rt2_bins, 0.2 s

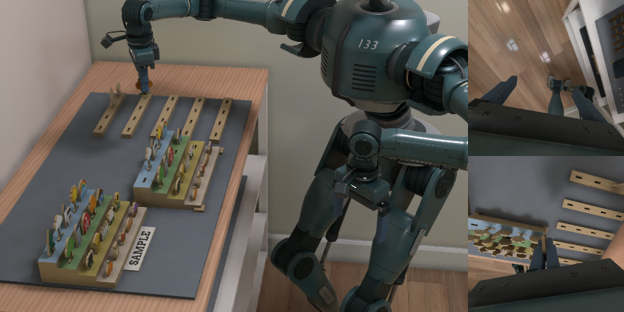R 423 -435 202, 0 -1 -100, -39 -92 1, 4. L 369 282 130, 0 0 -100, 0 -100 0, 110. Base. Camera 1393 1149 1129, -53 -66 -53, -77 64 -2

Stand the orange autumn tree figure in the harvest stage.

0 127 163 123 128 128 215 255 128 128 128 128 128 128 0 128 128 128
